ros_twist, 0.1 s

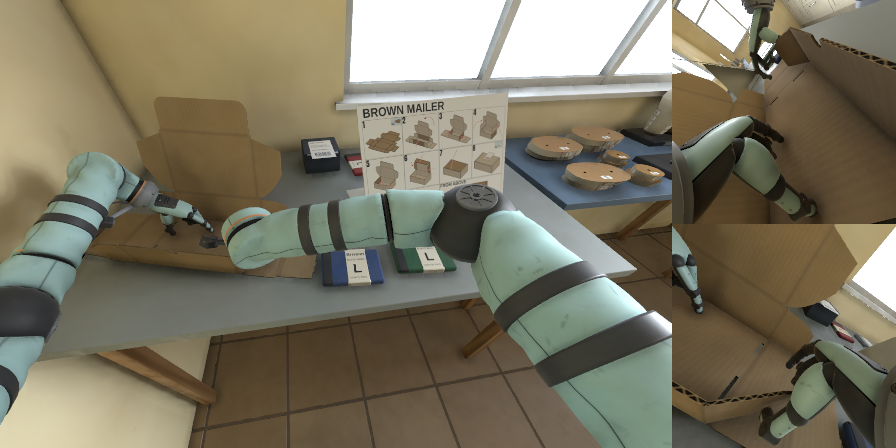R 571 129 28, 11 24 -97, 97 -25 4, 40, tips 13 3 97, 13 75 98, 5 36 62. L 649 329 12, 9 -1 -100, -10 99 -2, 56, tips 11 9 102, 13 -82 105, 5 -37 62. Base. Head -3 30. Camera 216 -6 454, 71 -4 -70, -5 -100 1

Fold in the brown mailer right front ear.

right_twist: {linear: {x: 0.104, y: 0.083, z: 0.009}, angular: {x: 0.00, y: 0.00, z: 0.00}}
right_gripper: {position: 0.043}
right_thumb: {thumb_x: -0.001, thumb_y: -0.007, thumb_z: 0.015}
right_index: {index_x: 0.000, index_y: 0.012, index_z: 0.015}
right_middle: {middle_x: 0.000, middle_y: 0.000, middle_z: 0.000}
left_twist: {linear: {x: 0.000, y: 0.000, z: 0.000}, angular: {x: 0.00, y: 0.00, z: 0.00}}
left_gripper: {position: 0.041}
left_thumb: {thumb_x: 0.000, thumb_y: 0.000, thumb_z: 0.000}
left_index: {index_x: 0.000, index_y: 0.000, index_z: 0.000}
left_middle: {middle_x: 0.000, middle_y: 0.000, middle_z: 0.000}
cmd_vel: {linear: {x: 0.000, y: 0.000}, angular: {z: 0.00}}
head: {pan: 0.00, tilt: 0.00}
